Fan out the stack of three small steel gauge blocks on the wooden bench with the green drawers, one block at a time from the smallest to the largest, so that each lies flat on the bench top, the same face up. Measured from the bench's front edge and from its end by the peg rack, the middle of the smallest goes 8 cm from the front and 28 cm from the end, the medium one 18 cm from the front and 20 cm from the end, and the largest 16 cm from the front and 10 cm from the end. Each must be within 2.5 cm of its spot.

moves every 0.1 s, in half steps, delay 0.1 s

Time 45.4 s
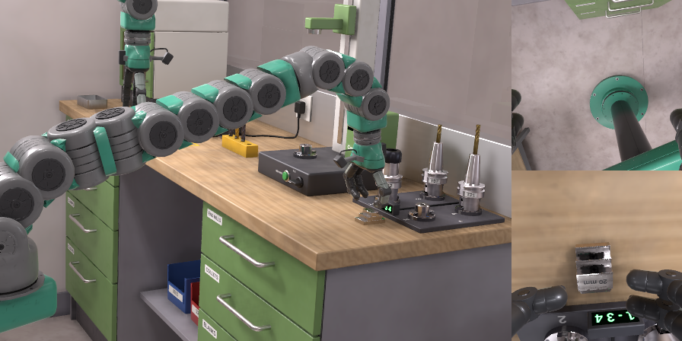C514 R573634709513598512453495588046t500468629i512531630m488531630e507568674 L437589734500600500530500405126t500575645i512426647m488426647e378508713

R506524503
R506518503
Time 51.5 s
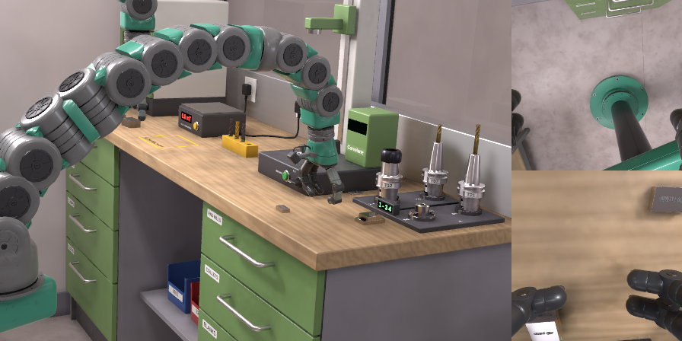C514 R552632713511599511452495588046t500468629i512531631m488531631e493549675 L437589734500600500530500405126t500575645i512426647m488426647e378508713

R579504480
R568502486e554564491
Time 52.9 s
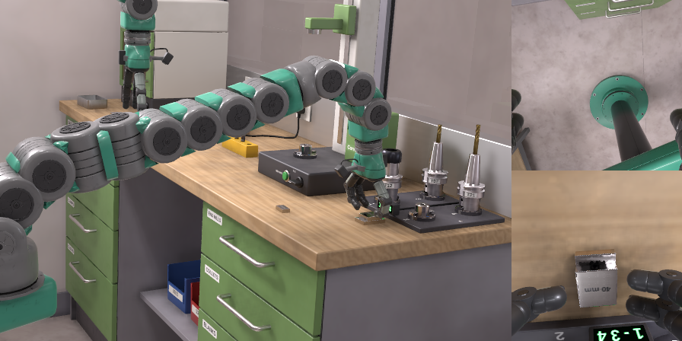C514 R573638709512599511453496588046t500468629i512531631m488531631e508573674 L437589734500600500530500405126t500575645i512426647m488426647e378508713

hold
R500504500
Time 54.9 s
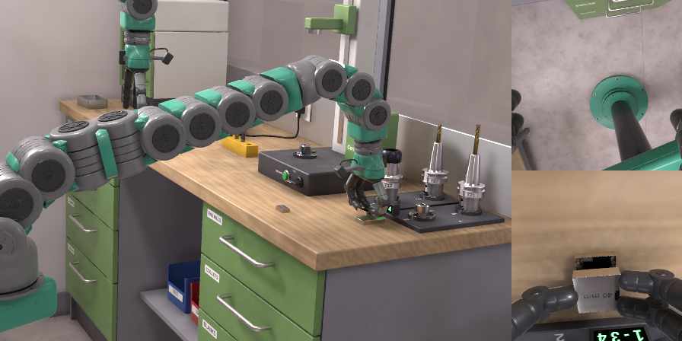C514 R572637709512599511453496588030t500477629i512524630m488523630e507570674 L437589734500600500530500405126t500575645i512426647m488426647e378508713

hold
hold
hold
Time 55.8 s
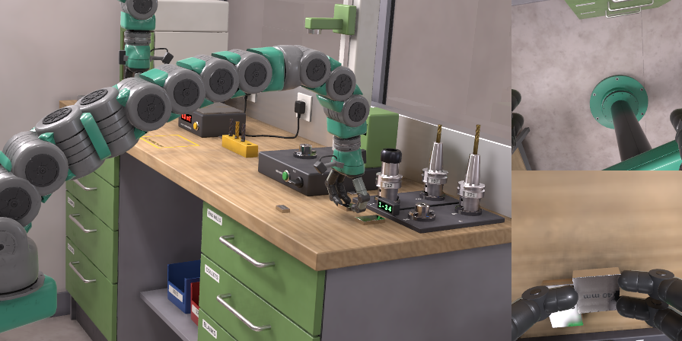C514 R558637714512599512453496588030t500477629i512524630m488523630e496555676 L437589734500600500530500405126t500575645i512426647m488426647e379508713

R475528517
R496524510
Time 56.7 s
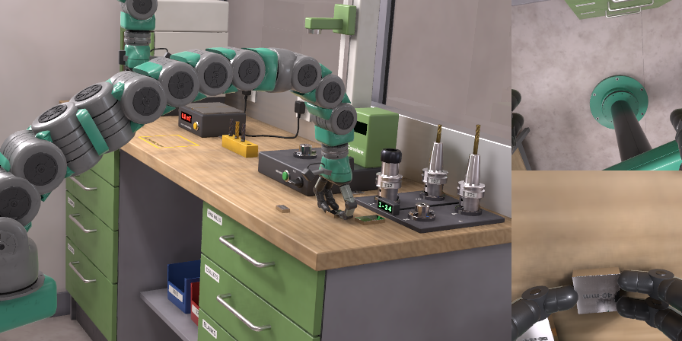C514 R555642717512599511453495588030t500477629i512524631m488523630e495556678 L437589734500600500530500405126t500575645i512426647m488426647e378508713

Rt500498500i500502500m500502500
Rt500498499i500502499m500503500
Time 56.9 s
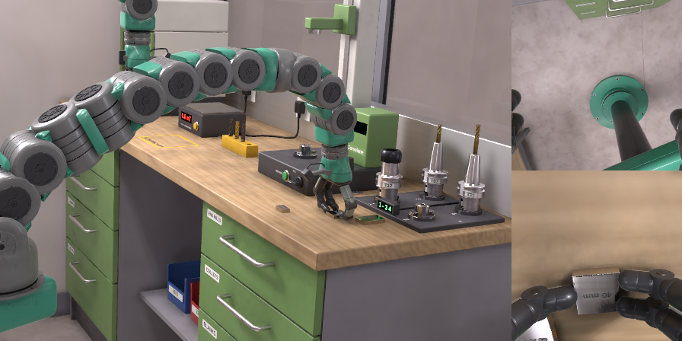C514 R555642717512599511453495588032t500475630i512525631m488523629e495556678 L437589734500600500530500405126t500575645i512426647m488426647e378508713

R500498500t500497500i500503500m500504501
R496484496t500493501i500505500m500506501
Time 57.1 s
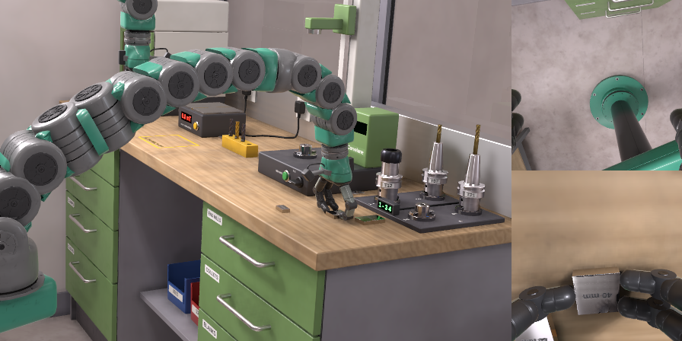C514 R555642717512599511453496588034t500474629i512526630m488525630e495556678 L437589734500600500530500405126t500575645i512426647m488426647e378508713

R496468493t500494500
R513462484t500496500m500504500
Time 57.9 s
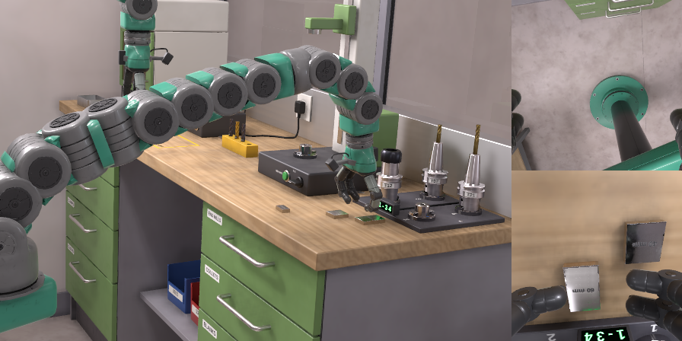C514 R570634708511599513452494588046t500468629i512531631m488530630e506566673 L437589734500600500530500405126t500575645i512426647m488426647e378508713

R506504497
R500502500
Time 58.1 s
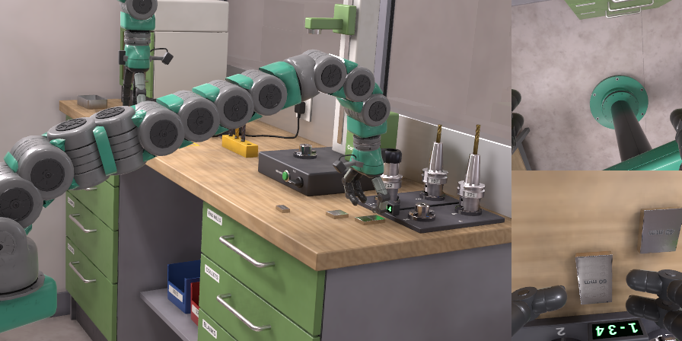C514 R571635708511599513452494588046t500468629i512531631m488530630e507567672 L437589734500600500530500405126t500575645i512426647m488426647e378508713

R500502500501500501500
R500502500
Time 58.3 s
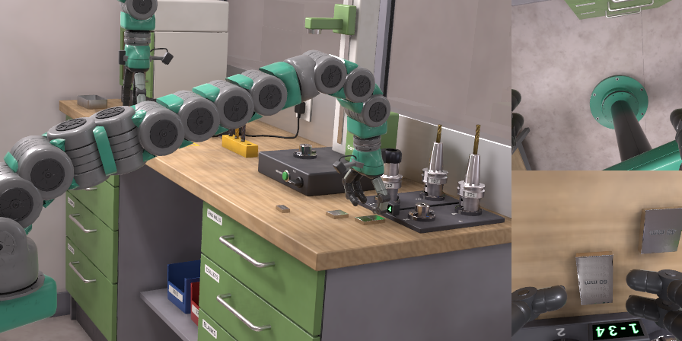C514 R571635708510599513452493587046t500468629i512531631m488530630e507567672 L437589734500600500530500405126t500575645i512426647m488426647e378508713

hold
R499498501
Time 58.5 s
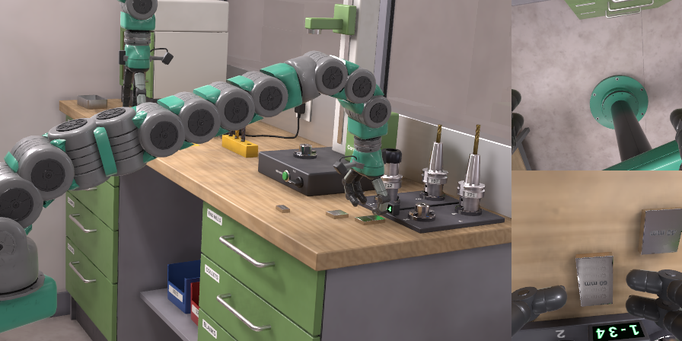C514 R571635708510599514452493587046t500468629i512531631m488530630e507568672 L437589734500600500530500405126t500575645i512426647m488426647e378508713

R483500509496500501500
R466500520494500506500
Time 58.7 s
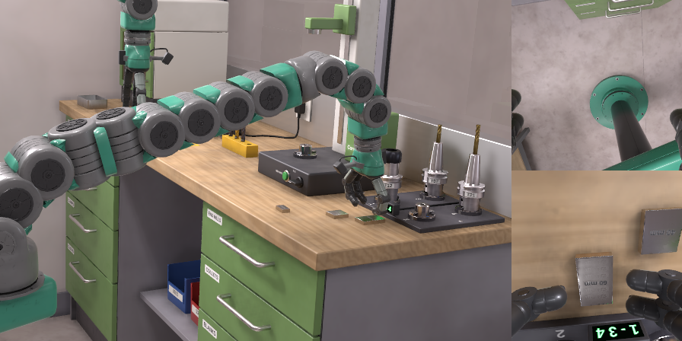C514 R570635708510599513452494588046t500468629i512531631m488530630e506566673 L437589734500600500530500405126t500575645i512426647m488426647e378508713

R446502531492500509500
R438504534490500510500
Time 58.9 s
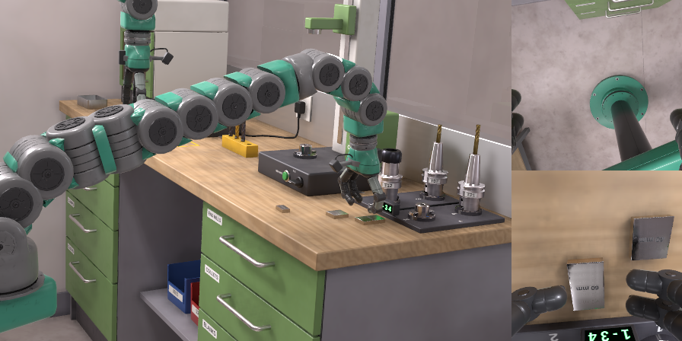C514 R565635712507599510452495588046t500468629i512531631m488530630e504565676 L437589734500600500530500405126t500575645i512426647m488426647e379508713

R444500531490498510500
R460496523493498507500
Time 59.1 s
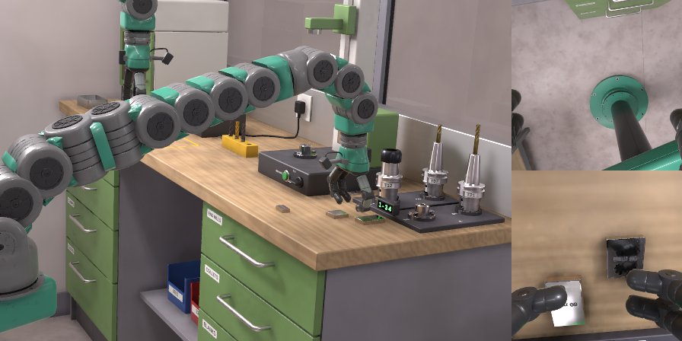C514 R559635715504600507452496588046t500468629i512531631m488530630e501563680 L437589734500600500530500405126t500575645i512426647m488426647e379508713

R477500511496500504500
hold
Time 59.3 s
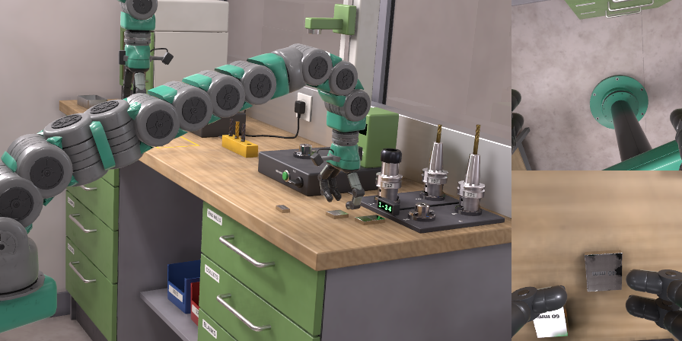C514 R555635717502600505452497588046t500468629i512531631m488530630e500563681 L437589734500600500530500405126t500575645i512426647m488426647e378508713

R500500500
hold
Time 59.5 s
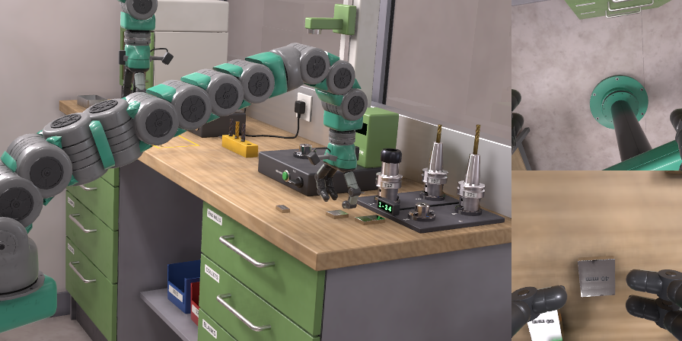C514 R555635717502600505452497588046t500468629i512531631m488530630e500563681 L437589734500600500530500405126t500575645i512426647m488426647e378508713

hold
hold
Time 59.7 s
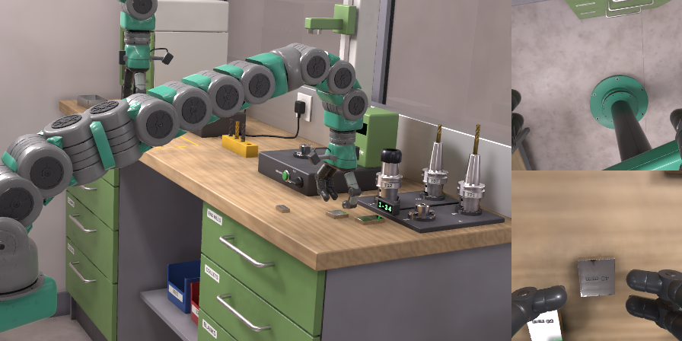C514 R555635717502600505452497588046t500468629i512531631m488530630e500563681 L437589734500600500530500405126t500575645i512426647m488426647e378508713

R513500493501500499500
R525500486504498496500
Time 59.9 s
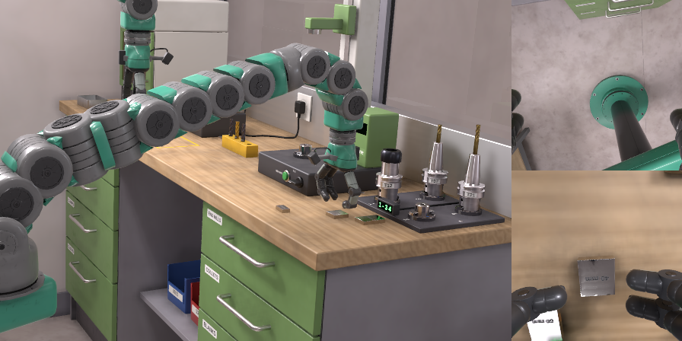C514 R556635717502600505452497588046t500468629i512531631m488530630e500564681 L437589734500600500530500405126t500575645i512426647m488426647e378508713

R540502477508498491500
R548504474510500490500
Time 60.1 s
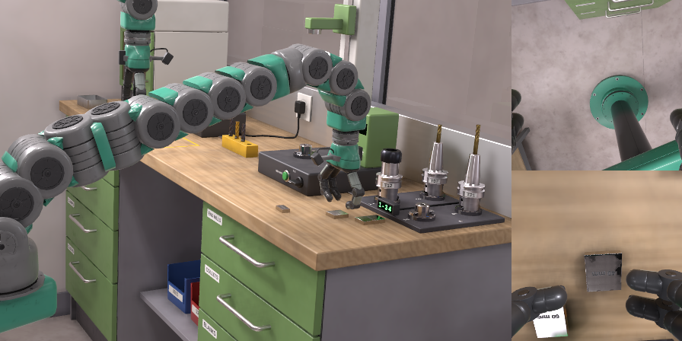C514 R560635714505600508451496587046t500468629i512531631m488530630e502564678 L437589734500600500530500405126t500575645i512426647m488426647e378508713

R556502471510500490500
R558506473508500491500
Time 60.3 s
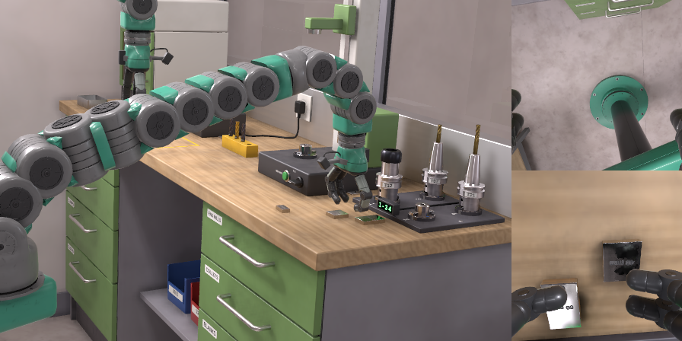C514 R566636711508599511451494587046t500468629i512531631m488530630e504565675 L437589734500600500530500405126t500575645i512426647m488426647e378508713

R544520481506500494500
R527536496
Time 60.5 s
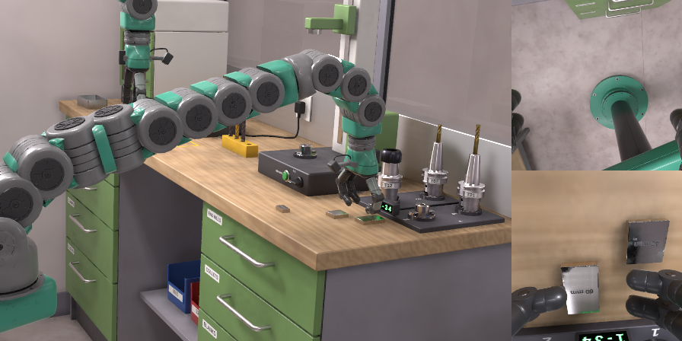C514 R570636709510599513451494587046t500468629i512531631m488530630e507569673 L437589734500600500530500405126t500575645i512426647m488426647e378508713

R516532504
R508522503
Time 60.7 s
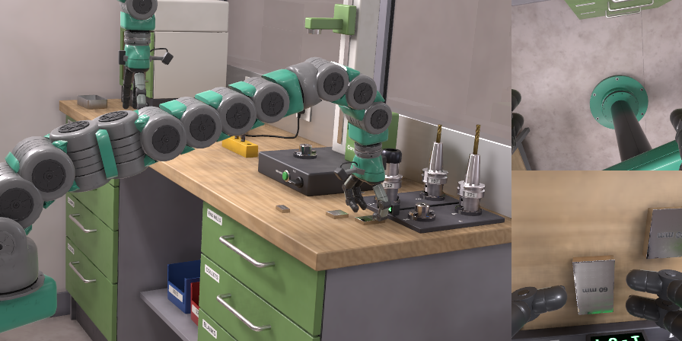C514 R573640709510599513451493587046t500468629i512531631m488530630e509574673 L437589734500600500530500405126t500575645i512426647m488426647e378508713

R503514500
hold
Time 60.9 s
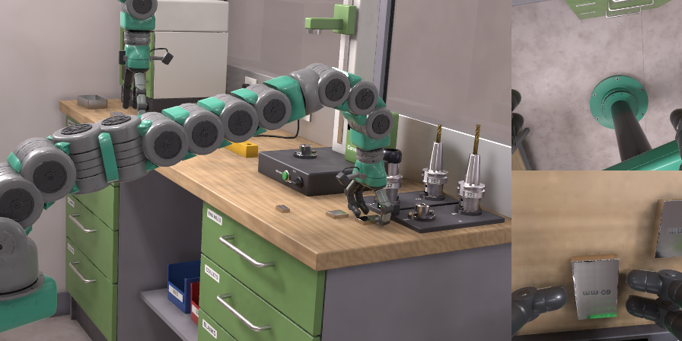C514 R573642709510599513451493587045t500468629i512531631m488530630e509574673 L437589734500600500530500405126t500575645i512426647m488426647e378508713

R500502500
hold
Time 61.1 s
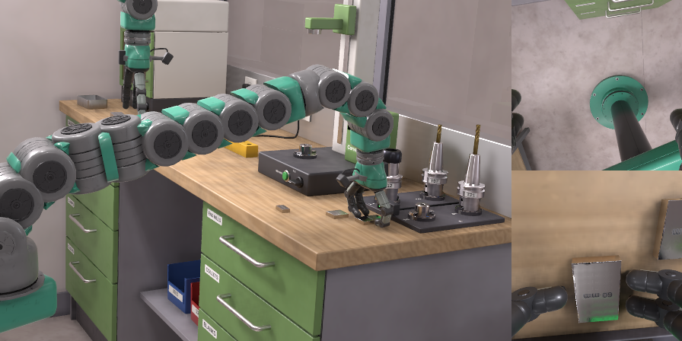C514 R573642709511599513451494587045t500468629i512531631m488530630e509574673 L437589734500600500530500405126t500575645i512426647m488426647e378508713

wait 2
Rt500507500i500494500m500495500
Rt500512500i500489500m500489500
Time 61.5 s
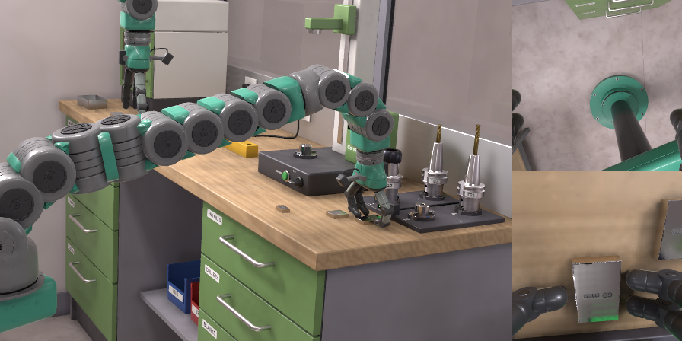C514 R573642709511599513451494587044t500469629i512530631m488530630e509574673 L437589734500600500530500405126t500575645i512426647m488426647e378508713

Rt500502500i500499500m500499500
Rt500503499i500498499m500498499
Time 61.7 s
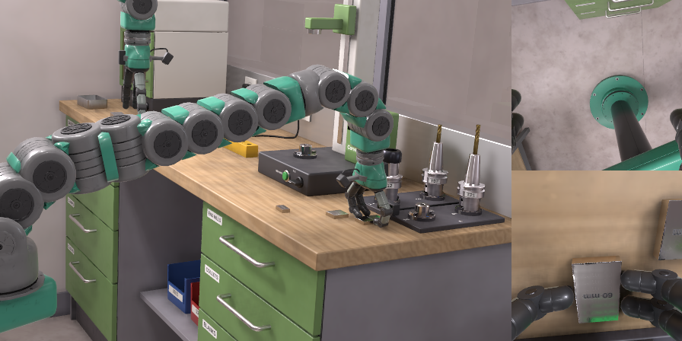C514 R573642709510599513451494587034t500475629i512526631m488525631e509574673 L437589734500600500530500405126t500575645i512426647m488426647e378508713

Rt500505497i500496497m500497498
Rt500510496i500492497m500493497
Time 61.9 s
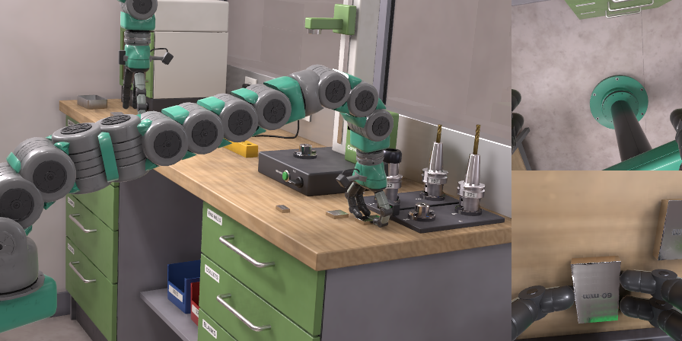C514 R573643709510599513451493587031t500476628i512525630m488524629e509574673 L437589734500600500530500405126t500575645i512426647m488426647e378508713

Rt500508497
Rt500509497i500492498m500493498
R500496500
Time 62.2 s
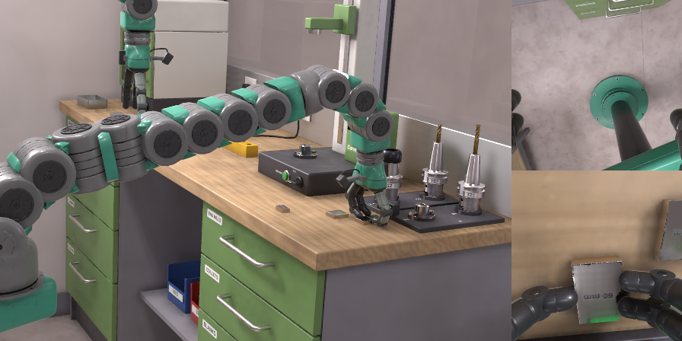C514 R573642709510599513451493587030t500477628i512525630m488523629e509574673 L437589734500600500530500405126t500575645i512426647m488426647e378508713

R500490500
R499486499t500510496i500491497m500493498
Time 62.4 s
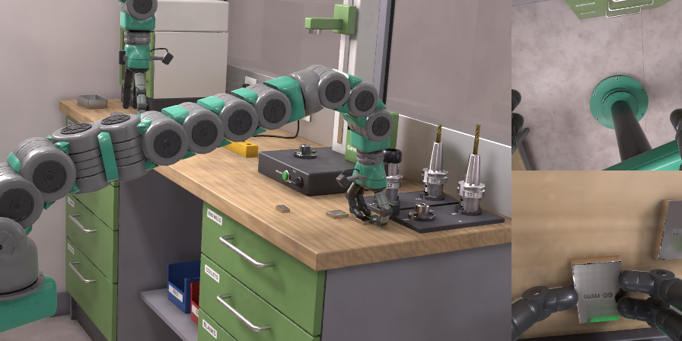C514 R573642709510599513451493587030t500477629i512524630m488523629e509574673 L437589734500600500530500405126t500575645i512426647m488426647e378508713

R494484497
R493486496
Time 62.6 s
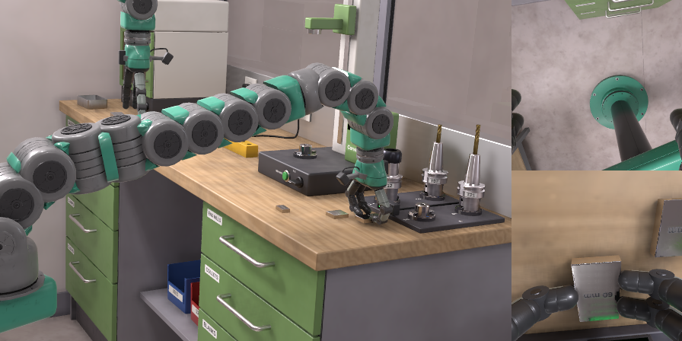C514 R573640709510599513451493587030t500477629i512524630m488523630e508572673 L437589734500600500530500405126t500575645i512426647m488426647e378508713

hold
R500494500
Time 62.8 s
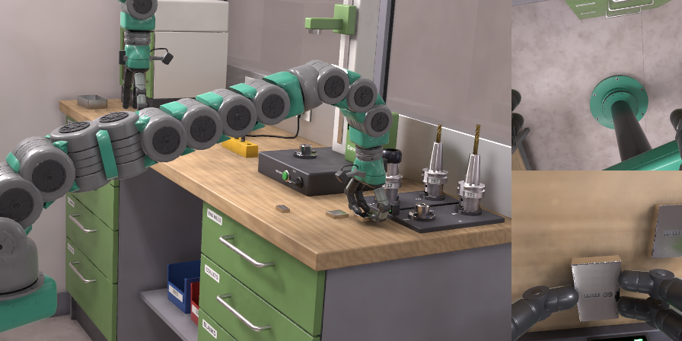C514 R572639709510599513451493587030t500477629i512524630m488523630e508571673 L437589734500600500530500405126t500575645i512426647m488426647e378508713

hold
hold
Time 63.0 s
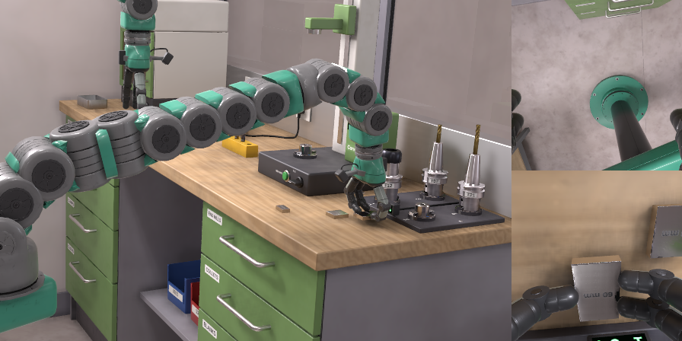C514 R572639709510599513451493587030t500477629i512524630m488523630e508571673 L437589734500600500530500405126t500575645i512426647m488426647e378508713

hold
R494492489
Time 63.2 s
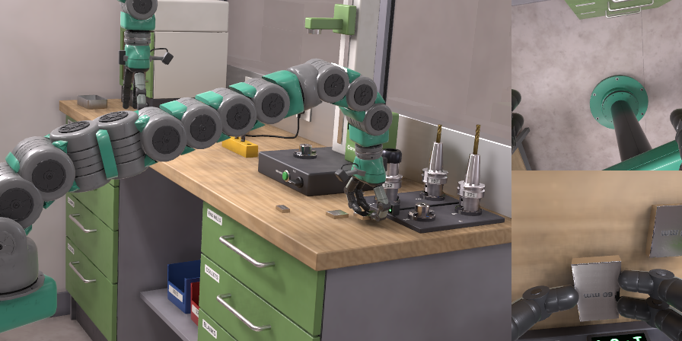C514 R572639709510599513451493587030t500477629i512524630m488523630e508571673 L437589734500600500530500405126t500575645i512426647m488426647e378508713

R486486475
R474482461
